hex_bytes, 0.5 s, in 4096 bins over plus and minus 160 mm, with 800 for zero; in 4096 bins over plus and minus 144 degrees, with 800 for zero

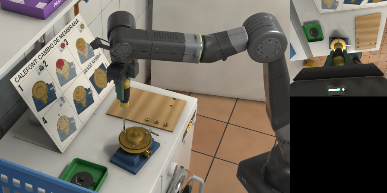R -52 902 1046, 0 100 0, 40 0 92, 29. Camera 1152, 1 66 75, 100 -1 0

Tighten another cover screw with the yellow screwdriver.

8008068268007FF753D2E
